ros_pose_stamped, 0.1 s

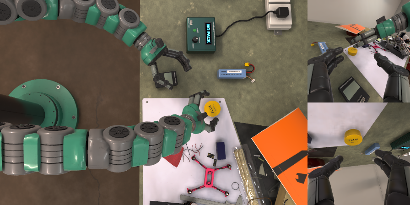R 970 -216 96, 66 26 -70, -25 96 12, 75, tips 0 -47 146, 12 46 147, -12 46 147. L 882 -93 122, 59 -79 -17, -77 -61 19, 74, tips 0 46 146, 12 -45 147, -12 -45 147. Camera 766 -269 937, 2 13 -99, 98 -18 0
right_pose: {position: {x: 0.9696, y: -0.2162, z: 0.0959}, orientation: {x: -0.092, y: 0.917, z: 0.104, w: 0.373}}
right_gripper: {position: 0.0754}
right_thumb: {thumb_x: 0.0000, thumb_y: -0.0466, thumb_z: 0.1457}
right_index: {index_x: 0.0115, index_y: 0.0460, index_z: 0.1468}
right_middle: {middle_x: -0.0115, middle_y: 0.0460, middle_z: 0.1468}
left_pose: {position: {x: 0.8824, y: -0.0929, z: 0.1223}, orientation: {x: 0.715, y: -0.275, z: 0.543, w: 0.344}}
left_gripper: {position: 0.0736}
left_thumb: {thumb_x: 0.0000, thumb_y: 0.0461, thumb_z: 0.1457}
left_index: {index_x: 0.0115, index_y: -0.0446, index_z: 0.1467}
left_middle: {middle_x: -0.0115, middle_y: -0.0446, middle_z: 0.1467}

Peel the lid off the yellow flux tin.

right_pose: {position: {x: 0.9784, y: -0.2138, z: 0.0901}, orientation: {x: -0.097, y: 0.912, z: 0.107, w: 0.385}}
right_gripper: {position: 0.0759}
right_thumb: {thumb_x: 0.0000, thumb_y: -0.0468, thumb_z: 0.1457}
right_index: {index_x: 0.0115, index_y: 0.0465, index_z: 0.1468}
right_middle: {middle_x: -0.0115, middle_y: 0.0465, middle_z: 0.1468}
left_pose: {position: {x: 0.8981, y: -0.1073, z: 0.1112}, orientation: {x: 0.683, y: -0.278, z: 0.572, w: 0.359}}
left_gripper: {position: 0.0738}
left_thumb: {thumb_x: 0.0000, thumb_y: 0.0464, thumb_z: 0.1457}
left_index: {index_x: 0.0115, index_y: -0.0447, index_z: 0.1465}
left_middle: {middle_x: -0.0115, middle_y: -0.0447, middle_z: 0.1465}
